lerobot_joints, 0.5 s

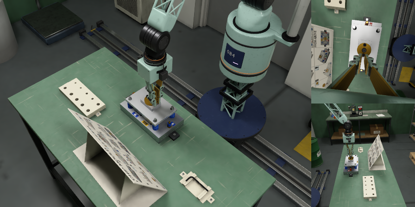R joints -3 38 108 -1 34 96, 761 32 154, 0 -1 -100, -100 3 0, 10. Torso joints 167. Base. Camera 1390 741 1198, -44 -50 -75, -74 67 -1
{"j1.pos": -2.8, "j2.pos": 38.0, "j3.pos": 108.5, "j4.pos": -1.2, "j5.pos": 33.6, "j6.pos": 95.5, "grip.pos": 6, "t1.pos": 166.6, "forward.pos": 0.0, "left.pos": 0.0, "turn_left.pos": 0.0}

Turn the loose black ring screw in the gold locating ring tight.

{"j1.pos": -2.3, "j2.pos": 38.3, "j3.pos": 107.8, "j4.pos": -0.5, "j5.pos": 33.4, "j6.pos": 137.9, "grip.pos": 0, "t1.pos": 166.5, "forward.pos": 0.0, "left.pos": -0.1, "turn_left.pos": 0.0}
